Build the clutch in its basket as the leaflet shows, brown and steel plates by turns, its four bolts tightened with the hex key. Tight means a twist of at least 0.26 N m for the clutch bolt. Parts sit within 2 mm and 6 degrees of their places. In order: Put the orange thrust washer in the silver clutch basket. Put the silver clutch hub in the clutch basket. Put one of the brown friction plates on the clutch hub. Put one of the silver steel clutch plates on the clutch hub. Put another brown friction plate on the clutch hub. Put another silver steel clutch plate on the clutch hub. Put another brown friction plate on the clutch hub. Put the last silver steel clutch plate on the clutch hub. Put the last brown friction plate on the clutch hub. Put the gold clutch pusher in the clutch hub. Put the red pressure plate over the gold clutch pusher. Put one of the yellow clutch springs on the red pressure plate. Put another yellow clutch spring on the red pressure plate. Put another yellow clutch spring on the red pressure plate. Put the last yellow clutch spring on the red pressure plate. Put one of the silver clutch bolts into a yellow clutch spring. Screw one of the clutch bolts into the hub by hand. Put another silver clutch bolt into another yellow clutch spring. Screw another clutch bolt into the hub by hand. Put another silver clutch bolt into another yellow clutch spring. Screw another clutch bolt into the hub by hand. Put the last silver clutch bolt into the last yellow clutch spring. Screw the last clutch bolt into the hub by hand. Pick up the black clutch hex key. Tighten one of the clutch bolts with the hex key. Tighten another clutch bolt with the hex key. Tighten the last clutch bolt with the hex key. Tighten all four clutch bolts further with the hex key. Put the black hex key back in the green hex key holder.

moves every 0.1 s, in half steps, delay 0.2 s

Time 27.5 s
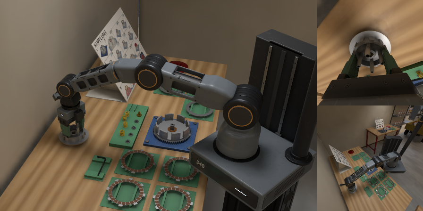C534 R427761589500600500559500581062e502679564

R601474509499510497500
R604480508499510497500
R603480510500512500500
R603480510500512500500
R603480510501510498500
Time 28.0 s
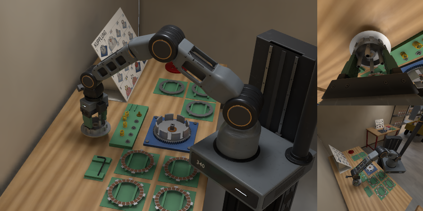C534 R453752591499600500567501575062e517649565

R603482510499510497500
R603482510499512497500
R603482510501512498500
R603480510500510500500
R601480509500510500500
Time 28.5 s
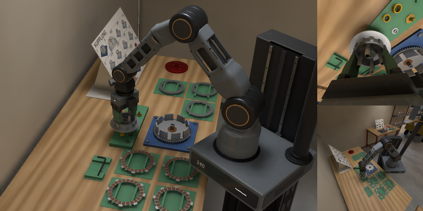C534 R481748594500600500574500567062e533634565

R600482511501510498500
R600482511501510498500
R600484511498512499500
R590496509498510499500
R572512507501508498500
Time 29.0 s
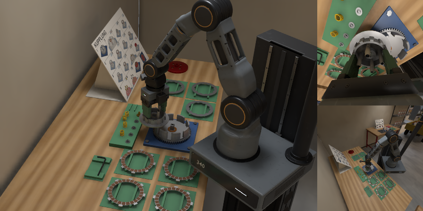C534 R509743597499600500581501559062e549625562

R541524504
R514530503
R501520503
hold
hold
